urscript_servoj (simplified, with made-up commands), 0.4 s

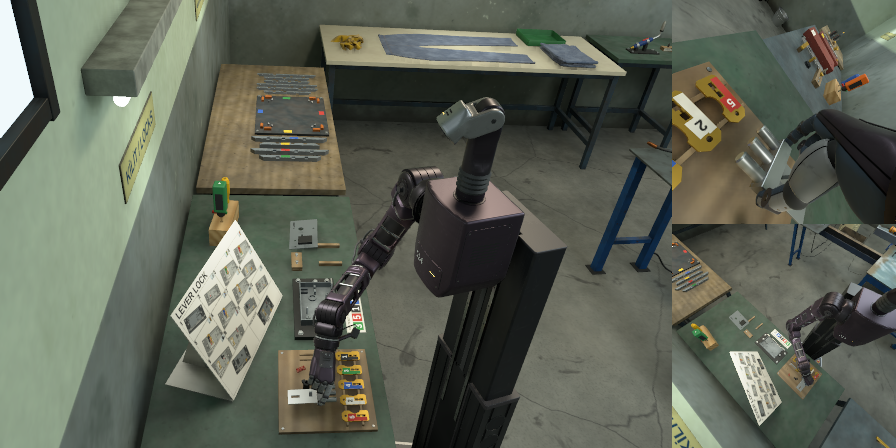R joints 2 27 -41 107 33 -52 -39, 344 -25 59, 20 -5 -98, 26 97 0, 36, tips 13 6 105, 13 73 105, 5 37 53, -8 34 48, -18 34 44. Torso joints 927. Base. Camera 721 871 1270, -32 -75 -58, -94 34 7
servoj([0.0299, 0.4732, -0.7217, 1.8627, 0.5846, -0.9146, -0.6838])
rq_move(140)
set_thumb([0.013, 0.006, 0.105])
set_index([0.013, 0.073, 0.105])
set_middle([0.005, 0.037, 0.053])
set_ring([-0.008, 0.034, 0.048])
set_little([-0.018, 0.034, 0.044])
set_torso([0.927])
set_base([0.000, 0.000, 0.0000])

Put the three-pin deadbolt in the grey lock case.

servoj([-0.1626, 0.8032, -0.5964, 2.0491, 0.7811, -0.7752, -0.7453])
rq_move(189)
set_thumb([0.014, 0.026, 0.103])
set_index([0.014, 0.054, 0.104])
set_middle([0.005, 0.038, 0.053])
set_ring([-0.009, 0.035, 0.047])
set_little([-0.018, 0.035, 0.043])
